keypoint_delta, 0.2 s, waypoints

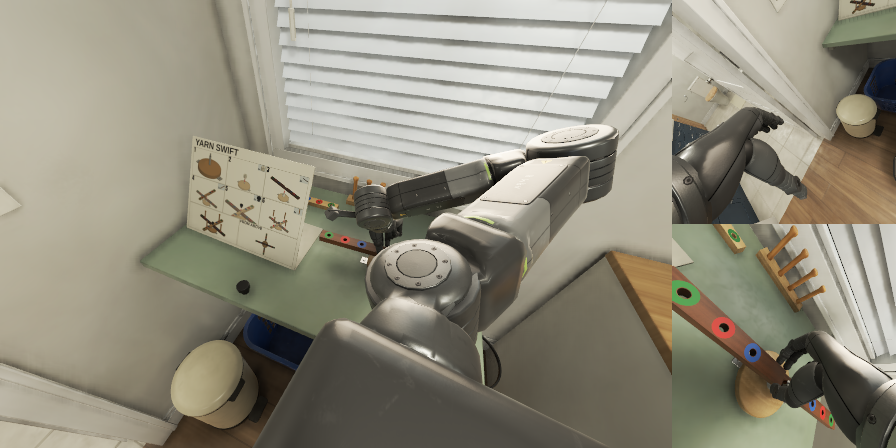R 145 501 438, 23 96 -17, 32 9 94, 30, tips 16 23 124, 24 68 125, 7 67 126, -10 43 56, -22 42 51. L -487 345 -164, 0 100 0, 61 0 -79, 96, tips 15 12 123, 21 -106 124, 4 -106 125, -13 -107 122, -28 -104 102. Base. Head -62 43. Camera 1401, 2 69 73, 100 -3 0

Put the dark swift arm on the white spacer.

R498465501497499490504500509t500494500i500508500m500508500r500500503l501498502 L500500500 B500500500
